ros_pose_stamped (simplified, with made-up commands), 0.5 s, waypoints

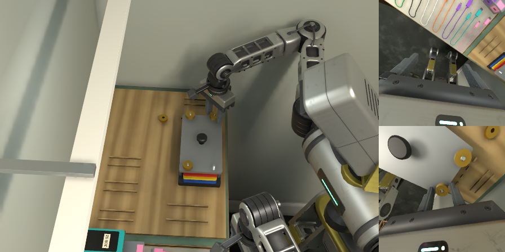R 207 -470 921, 0 0 -100, 38 -93 0, 38. L 347 75 1076, 0 0 -100, 0 -100 0, 110. Base. Camera 655 486 2103, -23 -60 -76, -95 31 4
right_pose: {position: {x: 0.2067, y: -0.4699, z: 0.9214}, orientation: {x: 0.981, y: 0.192, z: 0.000, w: 0.000}}
right_gripper: {position: 0.0380}
left_pose: {position: {x: 0.3466, y: 0.0747, z: 1.0757}, orientation: {x: 1.000, y: 0.000, z: 0.000, w: 0.000}}
left_gripper: {position: 0.1100}
base: {forward: 0.0000, left: 0.0000, turn_left: 0.000}

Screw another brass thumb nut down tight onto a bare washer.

right_pose: {position: {x: 0.2067, y: -0.4701, z: 0.9213}, orientation: {x: 0.955, y: 0.296, z: 0.000, w: 0.000}}
left_pose: {position: {x: 0.3466, y: 0.0746, z: 1.0758}, orientation: {x: 1.000, y: 0.000, z: 0.000, w: 0.000}}
